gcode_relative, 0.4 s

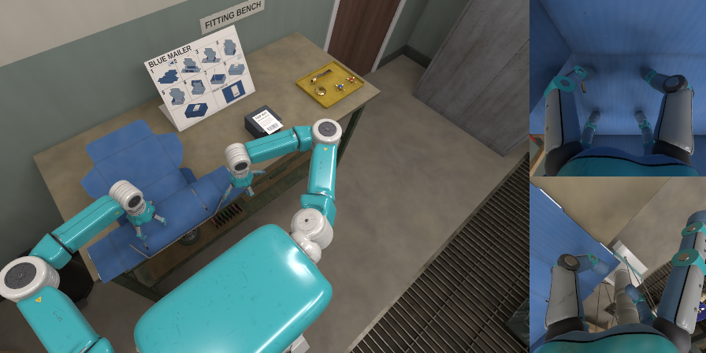R 369 -271 872, 0 -7 -100, -100 0 0, 35, tips 0 -25 111, 96 0 108, 0 24 111, -95 0 110. L 465 72 855, 0 0 -100, 71 -71 0, 84, tips 0 49 123, 49 0 123, 0 -49 123, -48 0 123. Base. Camera -70 19 1820, 39 -35 -85, -63 -78 3

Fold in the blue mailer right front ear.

T1 G91 G1 X19.8 Y36.3 Z14.4 A0.0 B0.0 C0.0 S35.7
T2 G91 G1 X0.0 Y0.0 Z0.0 A0.0 B0.0 C0.0 S83.2
T2 M100 (ring) -1.3 0.0 -0.9
